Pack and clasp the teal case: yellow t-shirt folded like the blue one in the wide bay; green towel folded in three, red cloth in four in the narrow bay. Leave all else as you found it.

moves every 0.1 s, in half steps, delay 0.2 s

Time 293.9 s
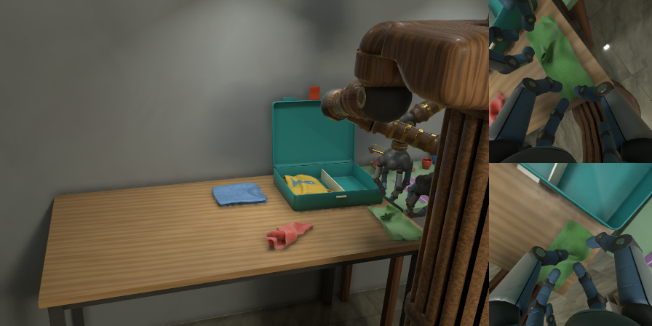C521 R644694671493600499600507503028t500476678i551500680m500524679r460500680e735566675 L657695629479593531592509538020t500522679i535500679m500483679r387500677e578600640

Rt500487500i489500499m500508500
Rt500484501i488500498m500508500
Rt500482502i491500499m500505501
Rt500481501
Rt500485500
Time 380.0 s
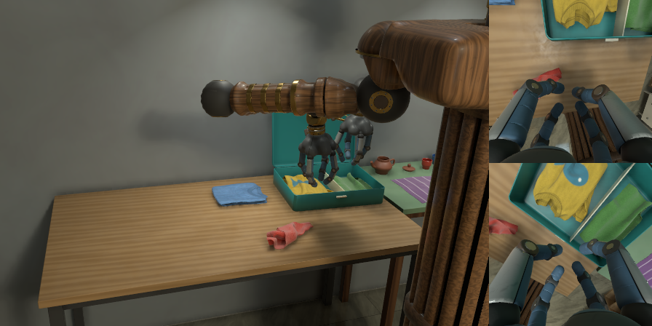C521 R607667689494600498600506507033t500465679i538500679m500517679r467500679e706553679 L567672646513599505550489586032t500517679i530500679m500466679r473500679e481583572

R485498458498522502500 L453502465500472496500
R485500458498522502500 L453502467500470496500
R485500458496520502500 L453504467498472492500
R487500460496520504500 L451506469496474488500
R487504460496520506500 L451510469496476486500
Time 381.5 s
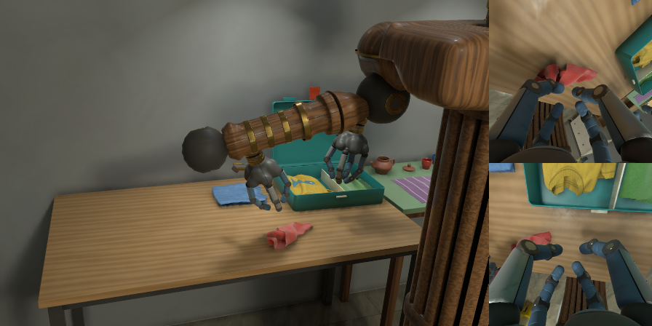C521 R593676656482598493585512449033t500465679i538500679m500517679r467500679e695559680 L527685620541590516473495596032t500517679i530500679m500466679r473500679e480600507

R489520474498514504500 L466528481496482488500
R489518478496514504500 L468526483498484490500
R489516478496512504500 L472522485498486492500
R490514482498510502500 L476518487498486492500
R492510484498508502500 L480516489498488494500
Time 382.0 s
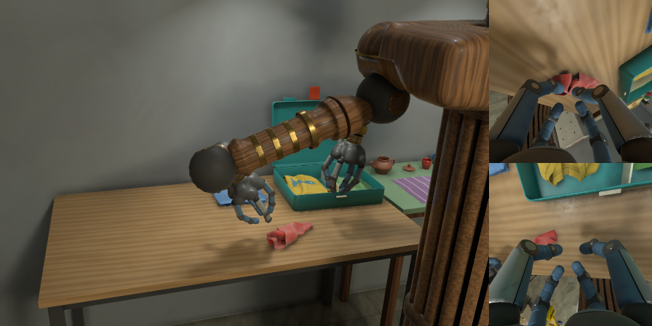C521 R588682649478597492576513437033t500465679i538500679m500517679r467500679e692565680 L517694615549584522457501590032t500517679i530500679m500466679r473500679e485606498

R494508486498508502500 L486514492500492494500e510518492
R498506490500506502500 L490510492500494496500e510518494
R500504494 L494504494e506512498
hold
hold
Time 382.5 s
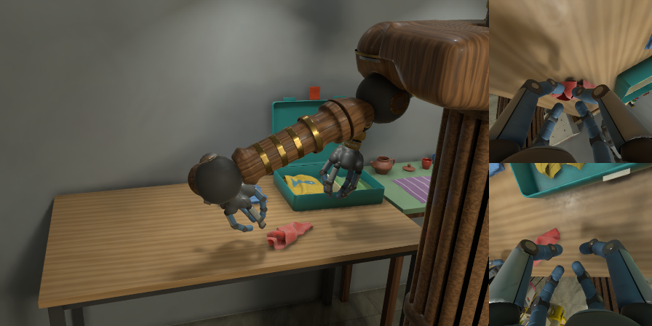C521 R586685646476597493572513431033t500465679i538500679m500517679r467500679e690568680 L512698613552582526449505586032t500517679i530500679m500466679r473500679e488610495

hold
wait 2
R504500500 L504498500
R506500500
L504498500
hold
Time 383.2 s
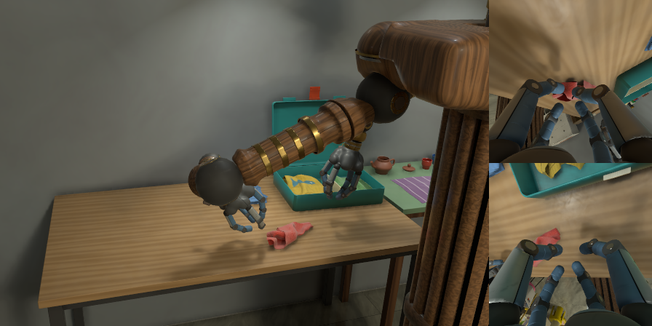C521 R586685646476597493572513431033t500465679i538500679m500517679r467500679e691568680 L512698613551582526449505586032t500517679i530500679m500466679r473500679e487610495

hold
Lt500510499i507500499m500507500
hold
Lt500510499i507500499
Lt500510498i509500500
Lt500512499i510500501
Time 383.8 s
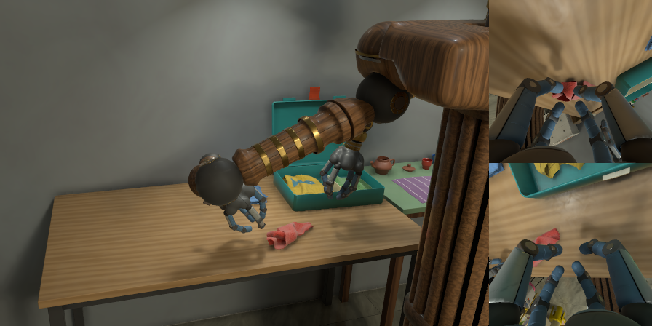C521 R586685646476597493572513431033t500465679i538500679m500517679r467500679e691568680 L512698613551582526449505586036t500527678i536500678m500472679r473500679e487610495

Lt500515501i511500501
Lt500518502i511500501
Lt500519502i511500501
Lt500519501i511500500
Lt500514500i511500500
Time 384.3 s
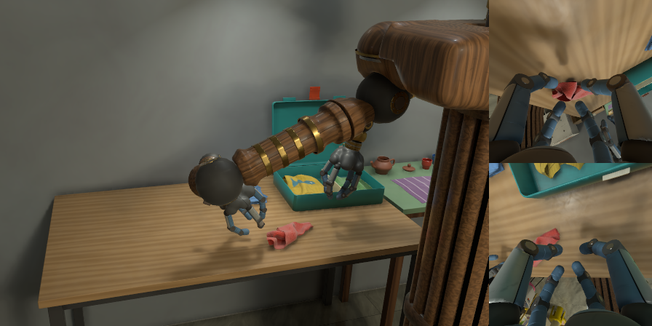C521 R586685646476597493572513431033t500465679i538500679m500517679r467500679e691568680 L512698613551582526449505586056t500548679i550500679m500472679r473500679e487610495

Li510500500
hold
hold
L502496500502502500500
L502496500504506502500
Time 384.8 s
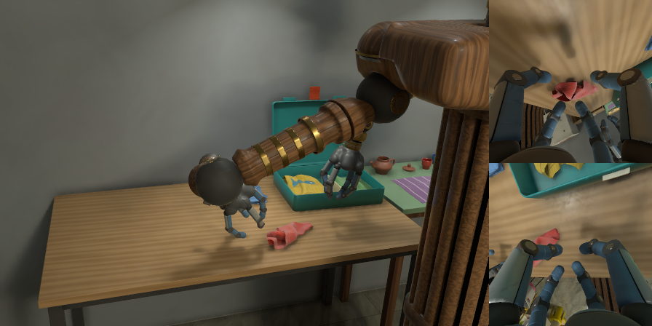C521 R586685646476597493572513431033t500465679i538500679m500517679r467500679e691568680 L512698613551582526449505586073t500565679i564500679m500472679r473500679e487610495

L500496500506510502500
L500496500508514502500
L500498502510516502500
L500496502512516504500
L500496502514518504500
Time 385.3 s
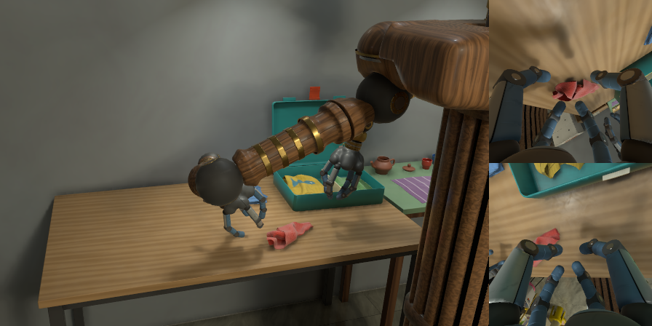C521 R586685646476597493572513431033t500465679i538500679m500517679r467500679e691568680 L512697614552581526457499590073t500565679i564500679m500472679r473500679e487611496

L500496502514522504500
L500496502516524504500
R502498500 L498496504518526506500
L498498504518528506500
L500498504518528506500
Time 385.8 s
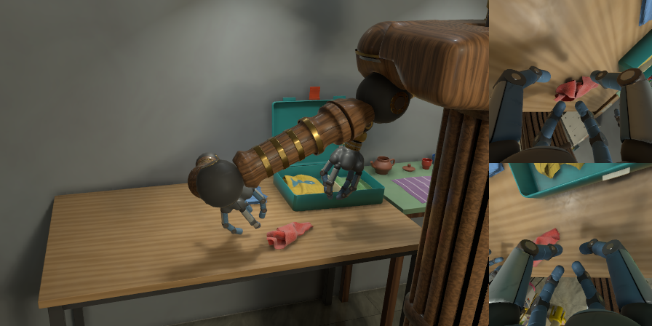C521 R586685646476597493572513431033t500465679i538500679m500517679r467500679e691568680 L511697615554580526479483596073t500565679i564500679m500472679r473500679e488612497

L500496504518528504500
L500496504518528504500
L500498504518528506500
L500498504518528506500
L500498506518528506500
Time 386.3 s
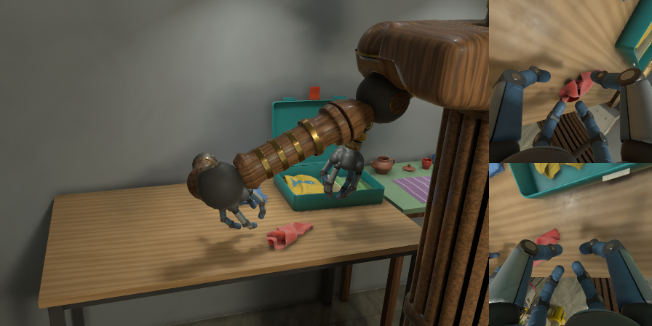C521 R586685646476597493572513431033t500465679i538500679m500517679r467500679e691568680 L510697616557578525504467594073t500565679i564500679m500472679r473500679e488614499

L500498506518528506500e502514516
L500498504518528506500
L500498504520528507500
L500496504520530507500
L500498504518530504500
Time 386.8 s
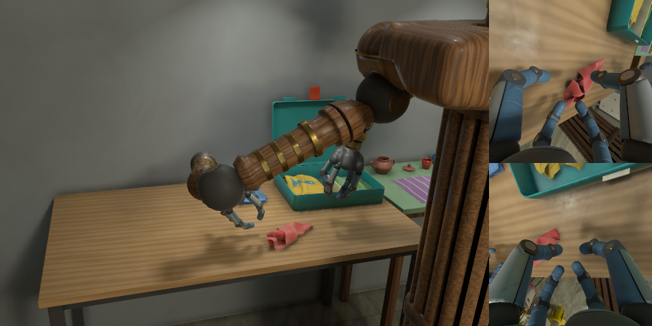C521 R586685646476597493572513431033t500465679i538500679m500517679r467500679e691568680 L509697618559578523534451580073t500565679i564500679m500472679r473500679e488617502

L500498506518528504500
L502498506520526505500
L502498504520526505500
L502500502520526505500
L500500504520526503500
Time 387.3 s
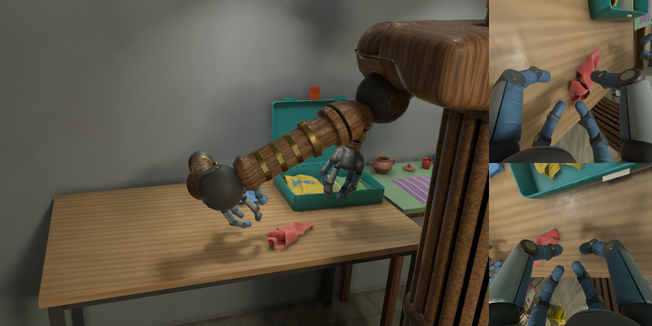C521 R586685646476597493572513431033t500465679i538500679m500517679r467500679e691568680 L509696619561577521554441560073t500565679i564500679m500472679r473500679e488619505

L502500504522528503500
L502500504522528505500
L502502504520526505500
L504502504520526503500
L504502504522528503500
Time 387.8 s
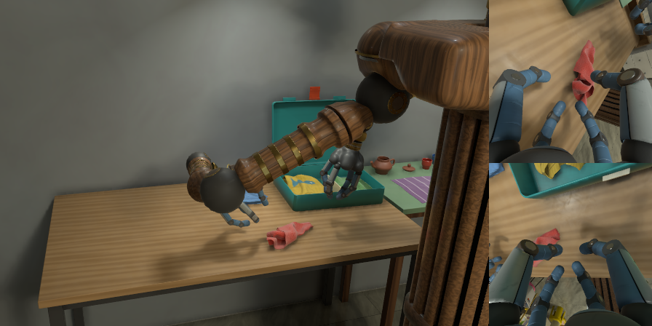C521 R586685646476597493572513431033t500465679i538500679m500517679r467500679e691568680 L509697621563575520569434531073t500565679i564500679m500472679r473500679e489621508

L502502504522526503500
L504504504520526505500
L506506504520528505500
L506506506520528503500
L504506506522526503500
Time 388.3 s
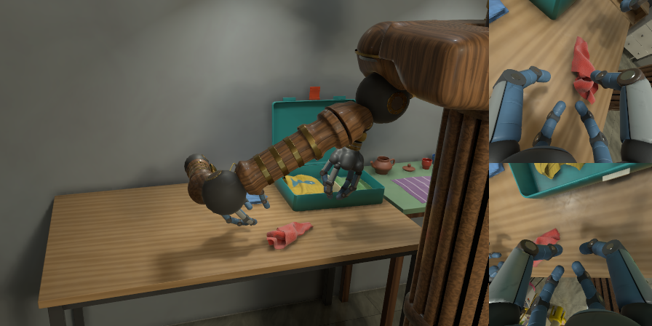C521 R586685646476597493572513431033t500465679i538500679m500517679r467500679e691568680 L509698622566573518575434498073t500565679i564500679m500472679r473500679e490624511

L506506506522526505500
L506506506520526505500
L506508508520526503500
L506508508518524502500
L508508508516520502500
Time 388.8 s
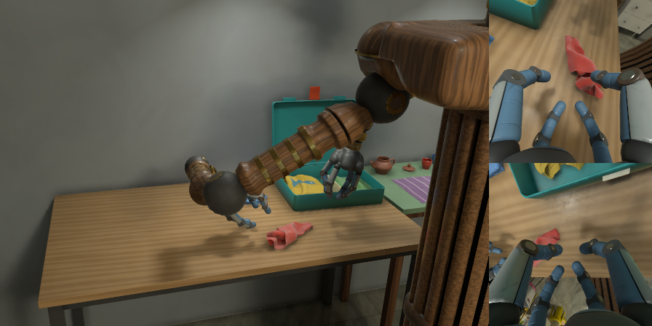C521 R586685646476597493572513431033t500465679i538500679m500517679r467500679e691568680 L510701624568572515571440463073t500565679i564500679m500472679r473500679e490627516

L512510508514518502500
L516512510512516502500
L526518513510514500500e511520524
L534522517510512500500
L534520515508510500500
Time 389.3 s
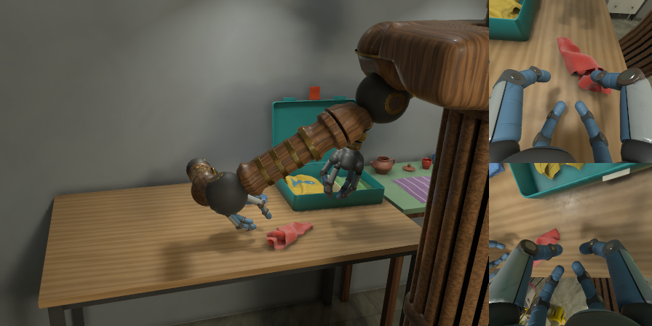C521 R586685646476597493572513431033t500465679i538500679m500517679r467500679e691568680 L513704627569571512564447445073t500565679i564500679m500472679r473500679e492630521

L526516511504508500500
L518508506502504500500
hold
hold
hold
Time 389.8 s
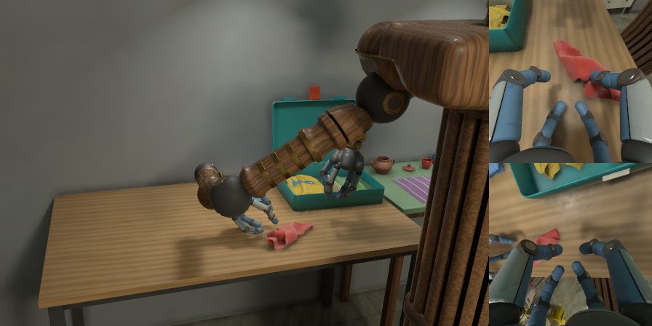C521 R586685646476597493572513431033t500465679i538500679m500517679r467500679e691568680 L519709631570570511560450438073t500565679i564500679m500472679r473500679e493633524

L504500498
L508502498
L514504500
L516504500
L518504498
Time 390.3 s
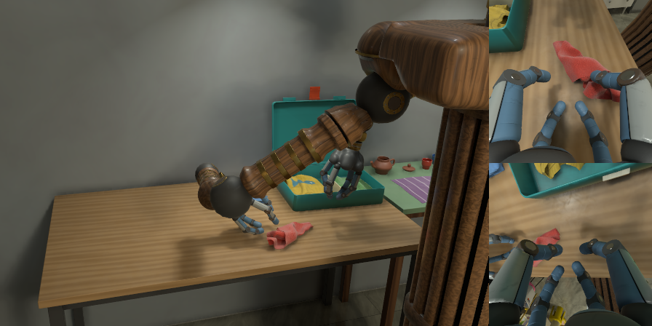C521 R586685646476597493572513431033t500465679i538500679m500517679r467500679e691568680 L520710631570570511560450438073t500565679i564500679m500472679r473500679e494633524

L520504499
L522504501
L520502501
L520500499
L522500499
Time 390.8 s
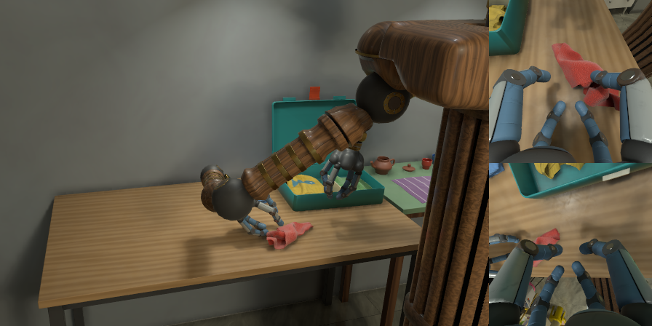C521 R586685646476597493572513431033t500465679i538500679m500517679r467500679e691568680 L525711631570570511560450438073t500565679i564500679m500472679r473500679e495635524

L524500501
L522498501
L522498501
L522498501
L522498501
